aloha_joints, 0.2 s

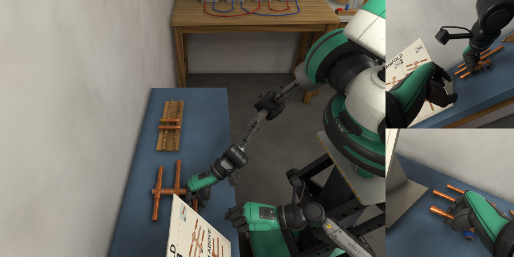R joints 31 24 -53 103 1 -63 74, 519 2 20, 19 33 -93, 98 -15 15, 3, tips 15 34 125, 16 59 125, 7 45 63, -10 43 56, -22 42 51. L joints 11 57 -52 136 -28 -50 80, 414 94 76, 51 -21 -83, -82 15 -54, 20, tips 15 -22 124, 15 -71 126, 6 -43 74, -10 -40 66, -22 -39 60. Torso joints 285. Base. Camera 570 479 837, -8 -72 -69, -99 14 -3
[0.196, 0.991, -0.903, 2.367, -0.488, -0.879, 1.400, 0.21, 0.015, -0.022, 0.124, 0.015, -0.071, 0.126, 0.006, -0.043, 0.074, -0.010, -0.040, 0.066, -0.022, -0.039, 0.060, 0.548, 0.413, -0.922, 1.802, 0.022, -1.106, 1.296, 0.03, 0.015, 0.034, 0.125, 0.016, 0.059, 0.125, 0.007, 0.045, 0.063, -0.010, 0.043, 0.056, -0.022, 0.042, 0.051, 0.285, 0.000, 0.000, 0.000]

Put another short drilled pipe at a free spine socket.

[0.195, 0.992, -0.903, 2.367, -0.488, -0.879, 1.400, 0.21, 0.015, -0.022, 0.124, 0.016, -0.071, 0.125, 0.006, -0.043, 0.075, -0.010, -0.040, 0.065, -0.021, -0.038, 0.060, 0.540, 0.431, -0.914, 1.815, 0.031, -1.099, 1.292, 0.01, 0.017, 0.050, 0.120, 0.018, 0.044, 0.120, 0.007, 0.045, 0.063, -0.010, 0.043, 0.056, -0.021, 0.041, 0.051, 0.285, 0.000, 0.000, 0.000]
